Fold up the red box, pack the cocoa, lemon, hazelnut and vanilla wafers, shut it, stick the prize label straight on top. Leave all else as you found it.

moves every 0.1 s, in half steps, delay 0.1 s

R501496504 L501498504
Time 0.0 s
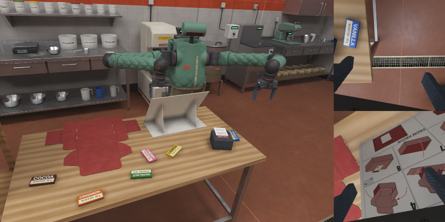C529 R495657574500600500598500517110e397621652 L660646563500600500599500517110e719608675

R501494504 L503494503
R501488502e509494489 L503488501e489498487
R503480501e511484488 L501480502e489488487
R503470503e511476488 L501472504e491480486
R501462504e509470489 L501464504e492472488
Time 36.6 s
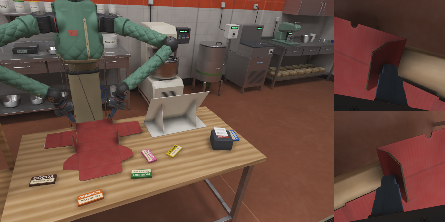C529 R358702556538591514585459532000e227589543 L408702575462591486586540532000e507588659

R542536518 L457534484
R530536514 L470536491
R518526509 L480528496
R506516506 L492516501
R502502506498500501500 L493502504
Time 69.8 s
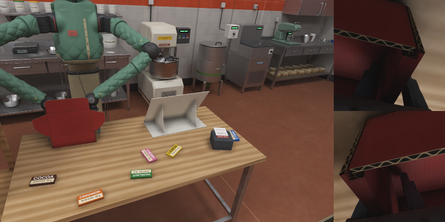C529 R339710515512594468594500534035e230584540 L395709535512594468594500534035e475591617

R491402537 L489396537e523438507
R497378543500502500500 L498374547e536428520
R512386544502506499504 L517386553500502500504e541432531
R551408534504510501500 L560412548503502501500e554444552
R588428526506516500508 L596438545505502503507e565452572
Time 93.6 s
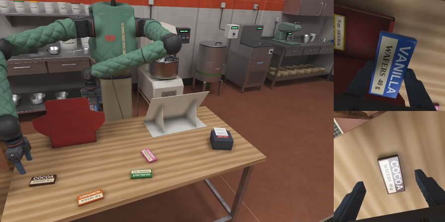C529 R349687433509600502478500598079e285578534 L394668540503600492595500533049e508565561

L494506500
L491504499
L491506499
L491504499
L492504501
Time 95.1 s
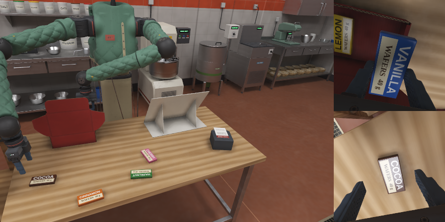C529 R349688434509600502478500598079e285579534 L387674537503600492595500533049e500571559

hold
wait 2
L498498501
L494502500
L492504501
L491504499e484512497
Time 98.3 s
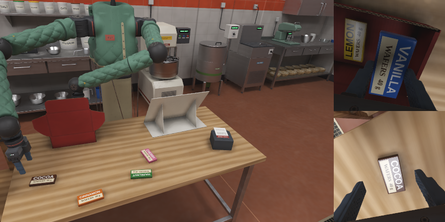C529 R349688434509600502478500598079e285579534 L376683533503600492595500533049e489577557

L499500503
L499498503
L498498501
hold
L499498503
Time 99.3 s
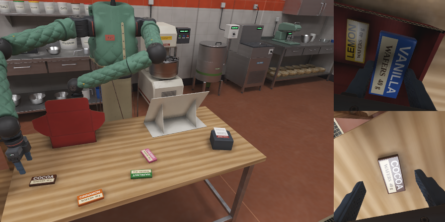C529 R349688434509600502478500598079e285579534 L375684532503600492595500533049e488578557

hold
hold
L501498502
L499498503
L499498503
L499498503
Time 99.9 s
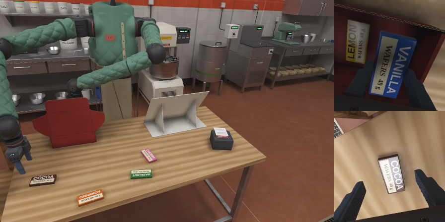C529 R349688434509600502478500598079e285579534 L375684532503600492595500533049e487579557

hold
L501498502
hold
hold
hold
R537512509498498501500 L503532497e484530501
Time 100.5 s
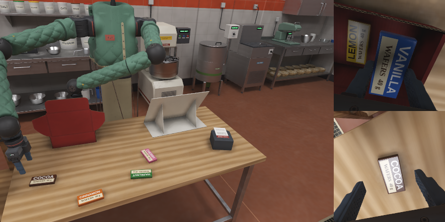C529 R349688434509600502478500598079e285579534 L374685532503600492595500533049e487579557

R570530515 L506568492e480552504
R568556516500498500500 L507582489e481560506
R536568507 L510570491e481554506
R517572507500498500500 L503560497e481548506
R504558505 L501548502e481542506
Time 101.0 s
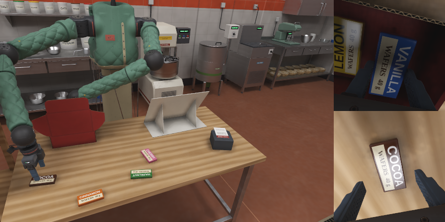C529 R361703436509600502477500597079e295587530 L376704530503600492595500533049e484591558

R497546505 L499534503e483534505
R499532504 L499524504e489528506
R503520503 L503516503e489524504
R503508501 L504508501
R501502502 L503502501
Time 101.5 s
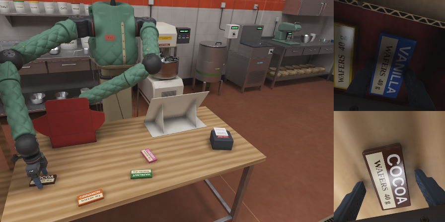C529 R361713436509600502476500597079e299592530 L376711530503600492595500533049e482595559

hold
hold
R501496502500500500467 L501500502500498500517
hold
hold
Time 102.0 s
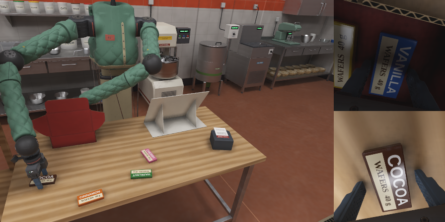C529 R361713436509600502476500597078e299593530 L376711529503600492594500534066e482595559

R501494504
hold
R501494504500500500492
hold
hold
R500442506498502501505 L501444504
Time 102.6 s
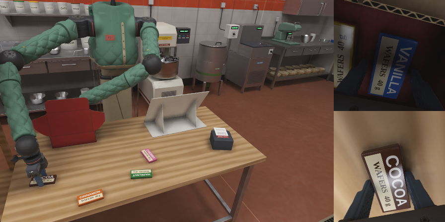C529 R361713436509600502476500597049e299593530 L376711529503600492594500534066e482595559

R499392511498504501500e477452499 L503392503e518442490
R500366525500510500500e463436503 L509368503498504501500e524424490
R499376544503516501500e459444511 L522378510500508500500e534430495
R499378555501522502500e453448517 L557398515502518499500e567436506
R500384559501524502500e454450521 L591424521502528499500e592446517
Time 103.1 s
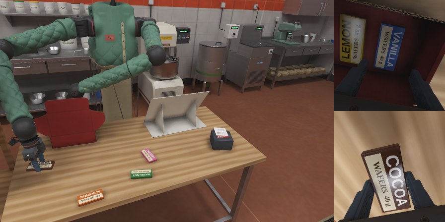C529 R360687442508600501486501599050e283574534 L379685530502600491596500529066e494576558

R498386559503524501500e455454523 L610436522502534499500e603448526
R499386561503524501500e455456525 L615440524502534499503e605450533
R497386562502526499500e459458528 L613442525504534499500e602454537
R497386562500526500500e462460527 L609442524504536499504e600452544
R495386563501524502500e466464526 L609444520502536499500e598456550
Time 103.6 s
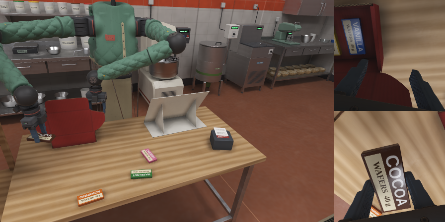C529 R360657458508600499509500600050e267560545 L408668536500600493600500498070e523559568

R495388564503524501500e471470526 L613448512502536499500e597460555
R499390568502526499500e471468526 L618458496502536499500e590468559
R498394574502528499500 L621466478502538499500e587476560
R496412587503526501500 L615482465502536499500e567490552
R495424602501526502500 L614490449502536499503
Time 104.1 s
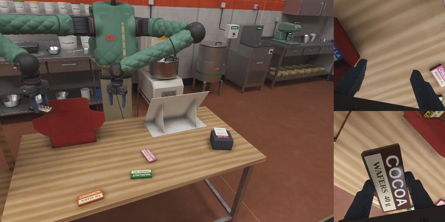C529 R358631474507600497530500595050e257552553 L435657536498600494595500468070e545551581

R494446613500526500500 L605496441500536500500
R494458618502526499500e461498542 L603496435499536498504e534510529
R493474622502526499500e465500541 L599506430499534498500e523516518
R494480626500526500500 L595512421500536500500e511526507
R494498626502528499500 L584524414498538501500e498538494
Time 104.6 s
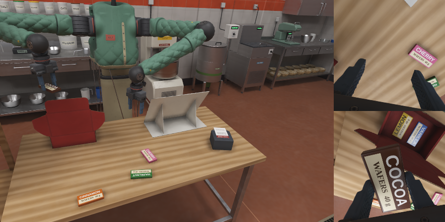C529 R357618506506600495554501584050e241552571 L467657516496600496577501436074e559552594

R495518617502532499500 L569534407498538501500e479548475
R495558590500534500500 L552544399498538501500e462554460
R499594557500532500500 L536552396498536501504e448562449
R500616525502530499500 L528558392498536501500
R501618504499528498500 L525556393498534501500e430574445
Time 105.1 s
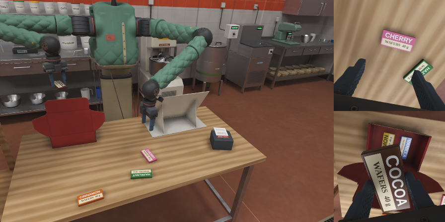C529 R355629529505600494574501567050e236557577 L482667493494600497553501415074e554562589

R501622497499526498500 L525560393496534501500e418576442
R501620497497524499500 L522556398496534501500e408578441
R501618497498524501500 L519550410496532501500e402578443
R501616497498524501500 L515542424497526499500
R503602495497522499500 L511528448497518499500
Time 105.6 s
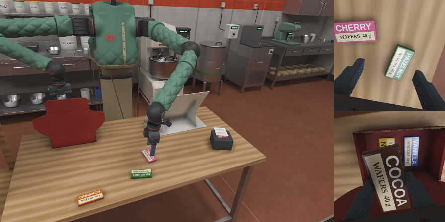C529 R355666527503600493589500545050e243566568 L489684462491600499521501402078e531582574

R501586497499518498500e534526462 L503514472497512499500
R503562501499512498500 L503506489
R503532501498508501500 L499498498498502501500
R501512504
R501500502
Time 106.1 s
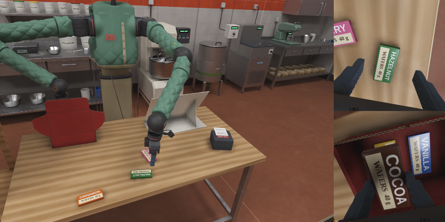C529 R356685526503600492594500533050e247571563 L490688456491600499514500401078e527585572

hold
hold
hold
hold
R504528492 L464512499
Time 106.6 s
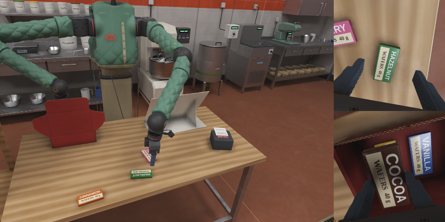C529 R355685526503600492594500533050e247571563 L490688456491600499514500401078e526586571

R505560484500498500500 L431532495
R503570484e536526463 L433558494500498500500
R503560489e534522468 L461570496e417562478
R503546495e527520474 L484570501e424562485
R503536501e523520480 L495558504
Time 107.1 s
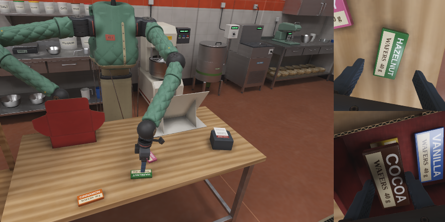C529 R356700522503600492594500534050e253576557 L477702454491600499515501401078e513596567

R501528504e522518483 L502546508
R502520506e520512483 L500534506
R501512504 L501522504
R501508502 L501512504
hold
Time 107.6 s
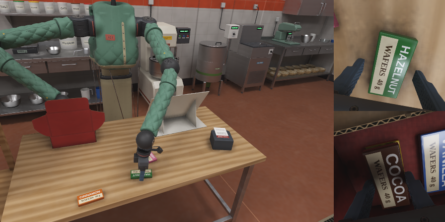C529 R356707522503600492594500534050e255579555 L477713454491600499515500401078e508603568

R501498502
R501498504500500500517 L501494504499500498467
L501496504
hold
hold
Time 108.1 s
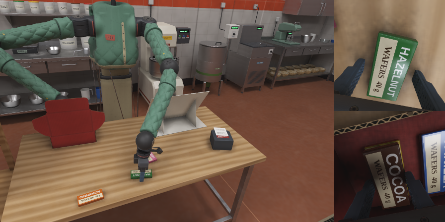C529 R356707522503600492594500534060e255579555 L477713454492600499515500401055e507603567

hold
R501496502
L501494504498500501494
hold
hold
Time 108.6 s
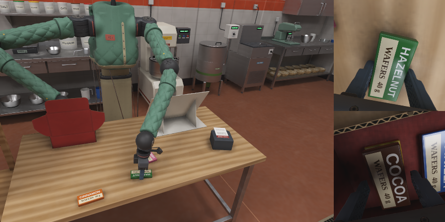C529 R356707522503600492594500534067e255579555 L477713454492600498515500401049e508603568

hold
hold
hold
L499494504
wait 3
R501448504 L499444509500498500500
R501398502500498500500 L492398521500494500500
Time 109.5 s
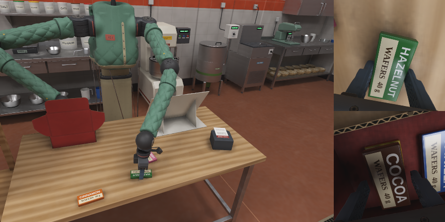C529 R356707522503600492594500534067e255579555 L477713454492600498515500401049e508603568

R497376503500494500500e469454527 L481392552500484500500e563428507
R489384504500486500494e469458529 L463426587502476499500e562436516
R473408500501466497500e462466539 L455446603502470499500e554448516
R456436495501446496490e459476549 L448458607502466499500e543458516
R449452491502434493500e460484553 L446460612502466499500e539460517
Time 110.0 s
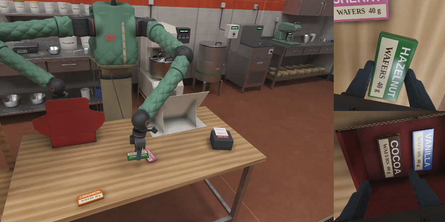C529 R352679522506600493586498551057e241567570 L468692473493600497535499406049e533579574

R448458489502432493496e465488549 L447460611503466501500e532460515
R453460486498432494500e472492538 L451462610504466501500e523460512
R460460481498432494496e481494527 L452462612504466499500e515466508
R466458473498432492500e489492518 L452462612502466499500e515468508
R469460468495432491495e493494511 L450460613500464500500e511472507
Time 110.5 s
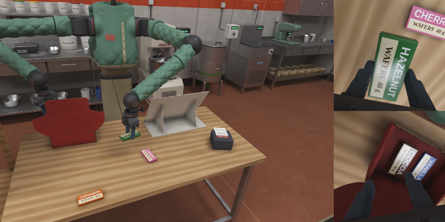C529 R339668517516599500538494592049e232565583 L454682502495600496562500422049e542565579

R471460463494432489500e498494501 L450460613502464499500e506476504
R476460459494434489500e505494490 L447460616502466499500e501478502
R481462460495442491500e512494486 L448462613502466499500e497480497
R483468466495448491497e512494479 L448462613500464500500e492486496
R491478478496464493500 L447462609500466500500e487492492
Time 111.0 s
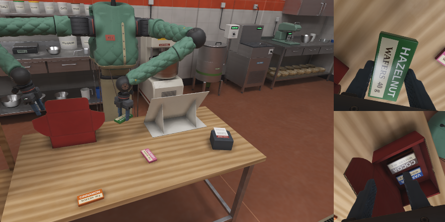C529 R332658507523597507480498598041e231563585 L440672532497600495584499446049e544557581

R496484487497478497500 L441466609500464500500e481498485
R499490496497490499500 L423474588500458500500e454508467
L402490561500454500500e422524447
L388514519500454500500e400546437
Re512498484 L390528478498460501500e396554443
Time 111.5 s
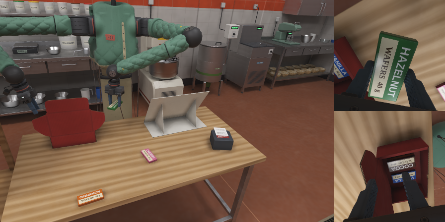C529 R331656504525596508466501594041e231563584 L419667554500600493598499481049e530560571

L390538458499462503500e391560447
L396540449497464503500e391562455
L399540446496466501500e391560461
L401538448496468501500e391556468
R502494506 L409532453496470501500e395552475
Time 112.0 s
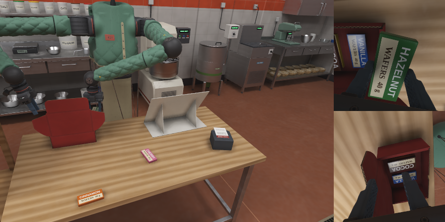C529 R331656503525596508466500594041e231563584 L390678541502600493599499516049e501574560

L422530460496474501500e413550484
L444520470498480501500e434536490
L469512481498488501500
L487504492
L497498499
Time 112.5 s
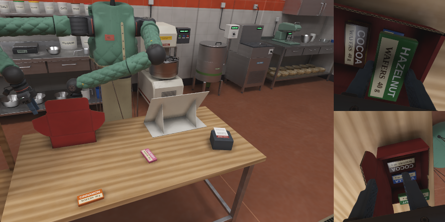C529 R330656504525596508466501594041e231563584 L373685532504600492594499534049e487581557

hold
hold
L509538495
L515578487500498500500e485556507
L513588489e484562509
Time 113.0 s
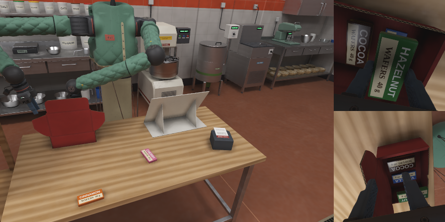C529 R330656504525596508466501594041e231563584 L374691531503600492594500534049e486587558

L508570493e482554508
L506556500e483544507
L503538503e485530505
L501524504
L501514502500500500517
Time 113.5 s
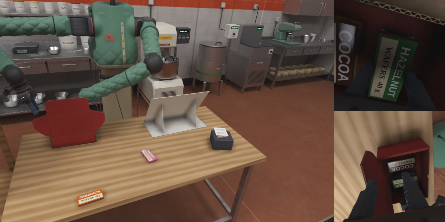C529 R331656504525596508466501594041e231563584 L376707529503600492594500535049e484595559

L501504502
hold
hold
hold
hold
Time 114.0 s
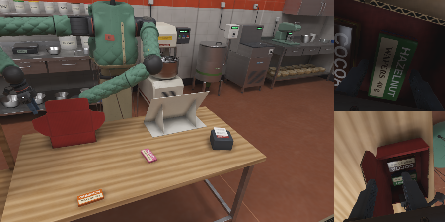C529 R331656504525596508466501594041e231563584 L376709529503600492594500535066e484596560

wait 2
L501448502
L501398502e512446490
L505380503498502501500e515432489
L511380507498508501496e523432493
L524386517501524502500e537434499
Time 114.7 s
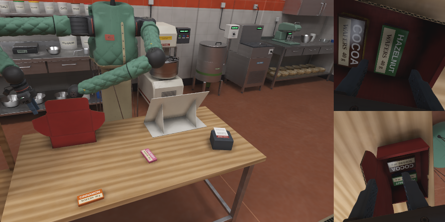C529 R331656504525596508466501594041e231563584 L376686530503600491595501533066e490582558

L540392525499542504493e559432506
L552400530499552504500e569438513
L559400527497558505495e573434519
L564408515497564505500
L571420498497566503496
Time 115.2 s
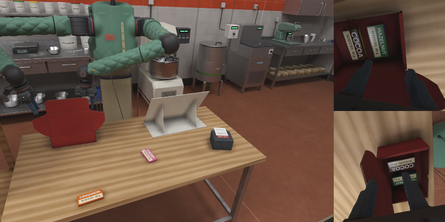C529 R331656504525596508466500594041e231563585 L390659535494599490599505484054e511562562

L577434473493566504500
L583452452491566505497e579478538
L583472438493562504500e565492534
L584482427490558503496e558504532
L582488423489558504500e549514528
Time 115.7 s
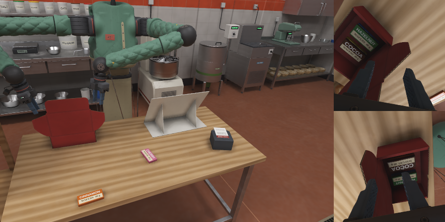C529 R331656504525596508466501594041e231563585 L411648522483598489573505432043e533555573

L581486424489556504500
L571488433490550503500
L558490446492540502497
L542494461494530502500
L525494479496518501500
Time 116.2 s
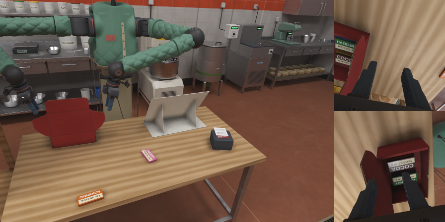C529 R331656504525596508466501594041e231563585 L429646504476597491539501408040e543560580

L510494493
hold
hold
hold
hold
B492501497
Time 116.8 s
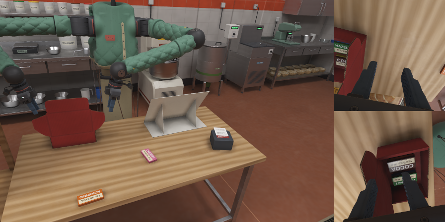C529 R331656504525596508466501594041e231563585 L430646503476597491536500407040e544560580

B479503492
B466505487
B454506483
B445507481
B440507480
